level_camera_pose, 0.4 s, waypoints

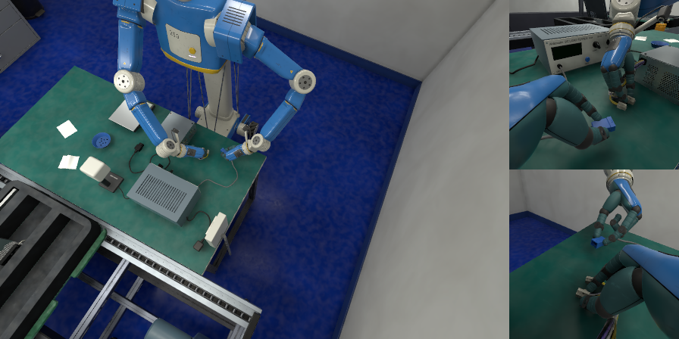R -212 1280 640, 16 87 47, 95 0 -31, 3, tips 15 34 124, 16 58 125, 7 45 63. L -91 1249 623, -47 75 46, 68 -2 74, 5, tips 15 -32 124, 16 -60 125, 6 -45 62. Base. Camera 1297, 4 92 39, 100 -5 0
R447820410516587547595500469003t500500500i500500500m500500500 L477812406453575546568498574005t500500500i500500500m500500500 B500500500

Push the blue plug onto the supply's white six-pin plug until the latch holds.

R447819409522587545589500455001t501508498i501493498 L473813410440575528539498592000t503481494i502517493m500501501
